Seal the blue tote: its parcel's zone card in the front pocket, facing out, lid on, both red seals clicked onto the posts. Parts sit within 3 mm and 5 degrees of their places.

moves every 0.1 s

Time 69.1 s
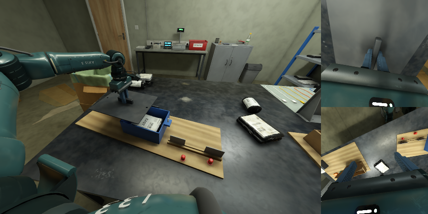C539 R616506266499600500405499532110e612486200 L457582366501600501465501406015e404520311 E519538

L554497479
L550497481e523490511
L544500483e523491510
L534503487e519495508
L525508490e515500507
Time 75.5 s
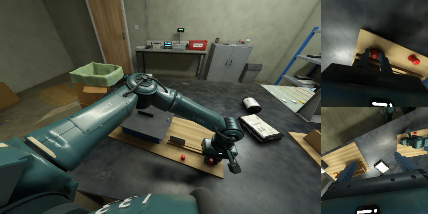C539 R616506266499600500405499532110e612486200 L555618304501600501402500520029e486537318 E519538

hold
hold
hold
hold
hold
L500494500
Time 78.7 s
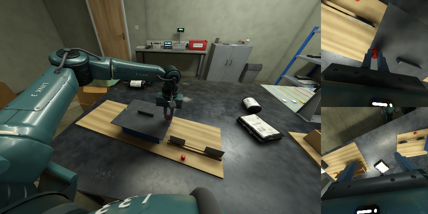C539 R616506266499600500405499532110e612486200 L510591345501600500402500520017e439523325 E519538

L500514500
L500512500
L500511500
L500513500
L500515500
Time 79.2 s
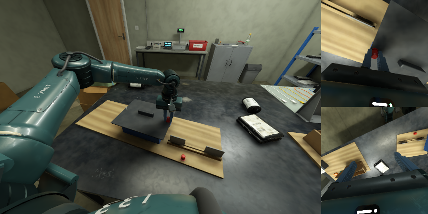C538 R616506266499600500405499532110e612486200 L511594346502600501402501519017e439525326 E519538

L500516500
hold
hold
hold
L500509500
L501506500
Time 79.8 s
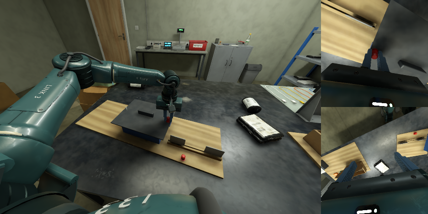C538 R616506266499600500405499532110e612486200 L511595345501600501402501520017e439525326 E519538

L501502500
L501499500
L501498500
hold
hold
L501498500500499500513
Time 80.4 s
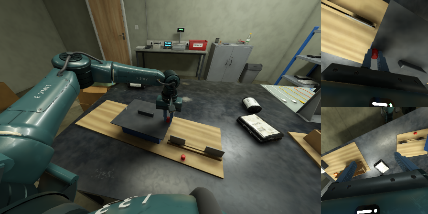C539 R616505266499600500405499532110e612486200 L510595345501600501402501520017e439525326 E519538

hold
L500499499
hold
L499495500
L499487500
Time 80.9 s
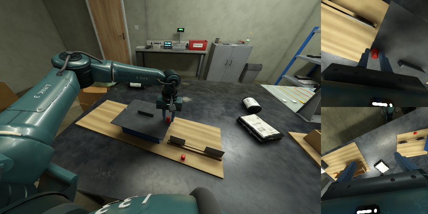C539 R616506266499600500405499532110e612486200 L511594345501600501402501519030e439524326 E519538

L502476496
L505467490
L510473479
L515494467e510491499
L518514459e515498501
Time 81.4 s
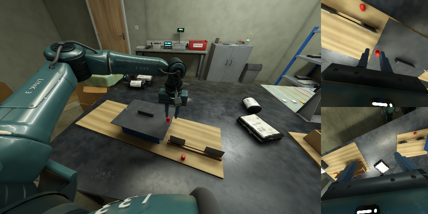C539 R616506266499600500405499532110e612486200 L514583337501600501402501519030e440519325 E519538

L519525458e519503502
L518529460
L518529461
L516527464
L514525469
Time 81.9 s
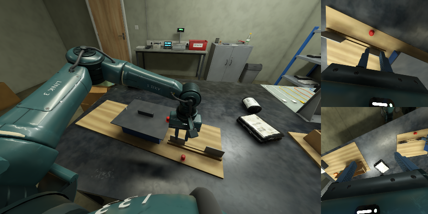C539 R616506266499600500405499532110e612486200 L523597316501600500402500519030e451522326 E519538

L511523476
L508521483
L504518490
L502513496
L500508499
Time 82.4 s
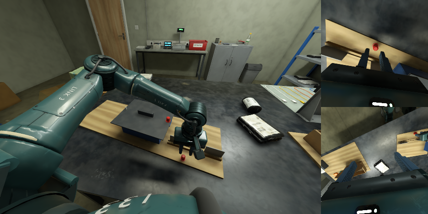C539 R616506266499600500405499532110e612486200 L527607308501600500402501519030e458527326 E519538

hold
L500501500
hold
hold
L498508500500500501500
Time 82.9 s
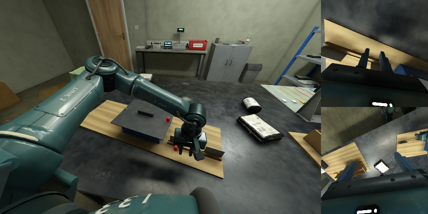C539 R616506266499600500405499532110e612486200 L527608308501600500402501519030e458527326 E519538

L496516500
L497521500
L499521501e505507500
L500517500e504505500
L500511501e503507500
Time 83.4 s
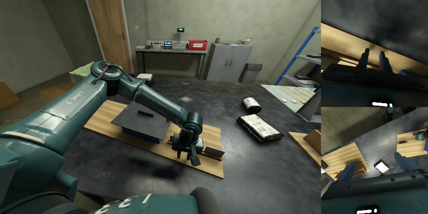C539 R616506266499600500405499532110e612486200 L526617308500600500402500519030e460531326 E519538

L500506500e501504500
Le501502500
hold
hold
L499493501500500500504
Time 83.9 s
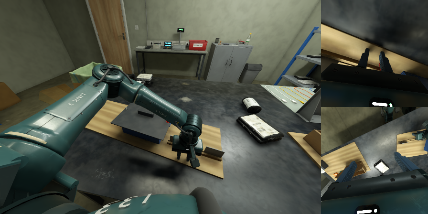C539 R616506266499600500405499532110e612486200 L526619308500600500402500519030e460533327 E519538

L498484502
L495476508500504501500
L492473515500508503500
L488476521501511504500
L487483522501511504500
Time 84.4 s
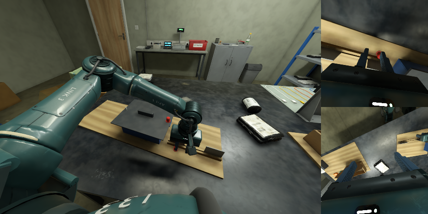C539 R616506266499600500405499532110e612486200 L522608314497600501404497528034e455527326 E519538

L489495519501508503500
L493504514500504502500
L496508507
L498508502
L500505500
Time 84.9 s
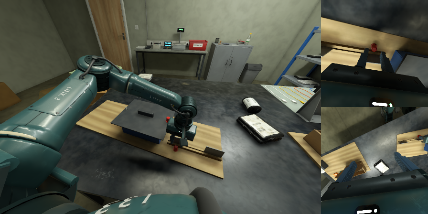C539 R616506266499600500405499532110e612486200 L519608320494600502407494536034e453527327 E519538

hold
hold
hold
L501511500501500500500
L501522499
L501524499
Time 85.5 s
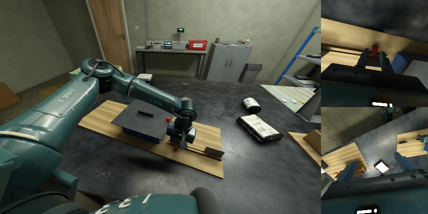C539 R616506266499600500405499532110e612486200 L519613319494600502407493535034e454530327 E519538

L501518500
L500510500
hold
hold
hold
L500500500500500500466
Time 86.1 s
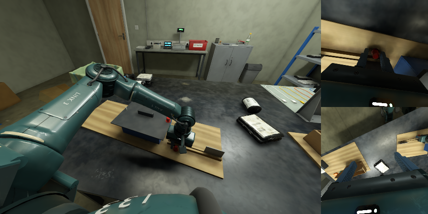C539 R616506266499600500405499532110e612486200 L520618319494600503407493535034e455533327 E519538

hold
hold
hold
hold
hold
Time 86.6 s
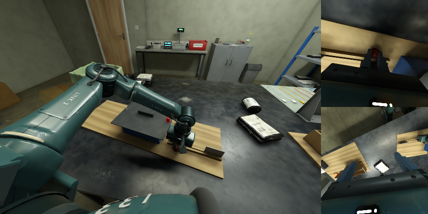C539 R616506266499600500405499532110e612486200 L520618319494600503407493535017e455533327 E519538

L500495500
L500486500
L500472501e497481498
L499460501
L495453504
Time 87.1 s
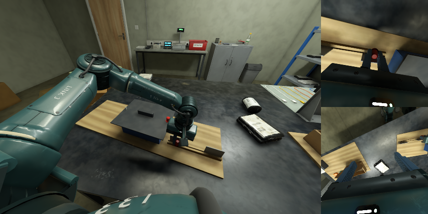C539 R616506266499600500405499532110e612486200 L519605320494600503407493535017e453526326 E519538

L486452509499500499500
L476459517
L466471524
L459483528499500500500
L456489530499500499500e455497491
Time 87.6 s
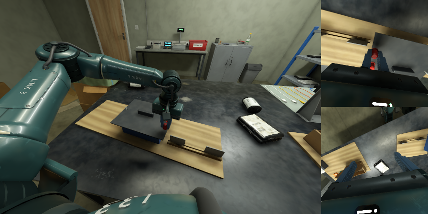C539 R616506266499600500405499532110e612486200 L506589329496600502407495535017e435519324 E519538

L455492531
L455493531
L455493531500500500500
L454493531500499499500
L455493530499499499500
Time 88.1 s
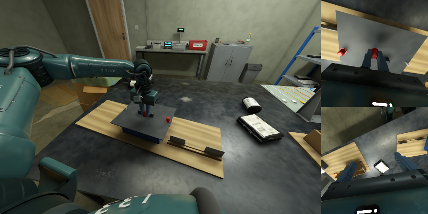C539 R616506266499600500405499532110e612486200 L483585345498600501406498535017e415520318 E519538

L455493530499500499500e475503487
L456493530
L457492529500500499500
L459495527
L463499525
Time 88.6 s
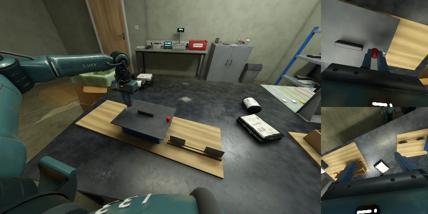C539 R616506266499600500405499532110e612486200 L458582362500600500406500535017e404523312 E519538

L471504520500500500500
L480510514
L488514508
L495513503
L499508501
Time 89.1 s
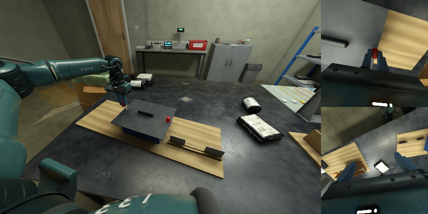C539 R616506266499600500405499532110e612486200 L451586367500600500406500535017e402526311 E519538

L500504500
hold
hold
hold
L504500501
L507500502
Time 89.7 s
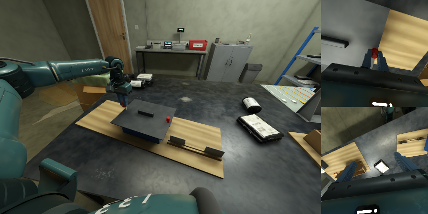C539 R616506266499600500405499532110e612486200 L451587367500600500406500535017e402526311 E519538

L505502502
L502504501
L500509500e501500501
L500513500e501501501
L500514500e501502501
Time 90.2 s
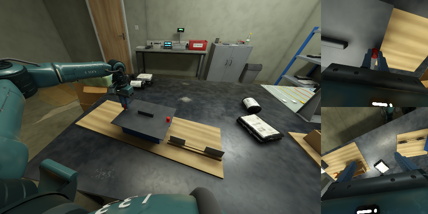C539 R616506266499600500405499532110e612486200 L452592368500600500406500535017e403527312 E519538

L500514500
L500512500
L500510500
L500513500
L500515500
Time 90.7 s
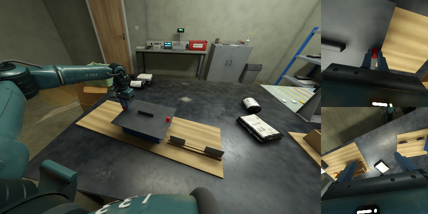C538 R616506267499600500405499532110e612486200 L452594368500600501406500535017e403528313 E519538

L500515500
hold
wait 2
L500510500
L500506500
L501502500
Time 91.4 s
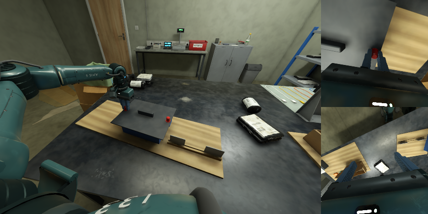C538 R616506266499600500405499532110e612486200 L452595368500600501406500535017e403528313 E519538

L501498500
hold
L501497500
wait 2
L500500500500500500500
hold
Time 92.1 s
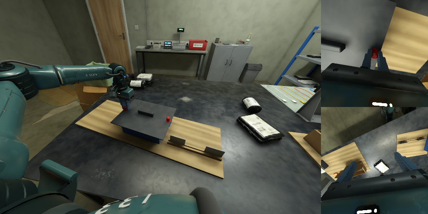C539 R616505266499600500405499532110e612486200 L452595368500600501406500535017e403528312 E519538

hold
hold
L500500500500500500500
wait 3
L500500500500500500513
hold
hold
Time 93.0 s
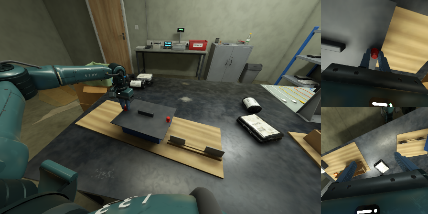C539 R616506266499600500405499532110e612486200 L452595368501600501406501535027e403528312 E519538

hold
L500498500
L500490500499500501500
L501480499
L501468499
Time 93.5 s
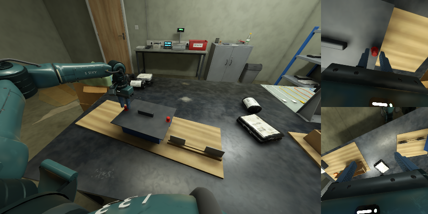C539 R616506266499600500405499532110e612486200 L452590368500600500406500535030e403527312 E519538

L500461499
L499459500
L500463500
L500471500
L500480500
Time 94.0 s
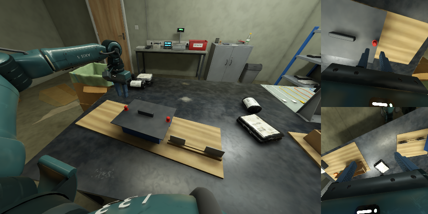C539 R616506266499600500405499532110e612486200 L452571368500600500406500535030e403521311 E519538

L500490500
hold
hold
hold
hold
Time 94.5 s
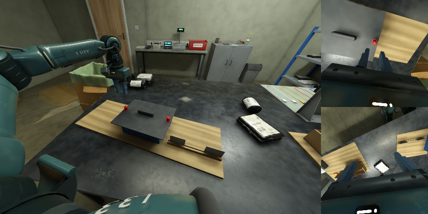C539 R616506266499600500405499532110e612486200 L452569368500600500406500535030e404520311 E519538

hold
hold
hold
hold
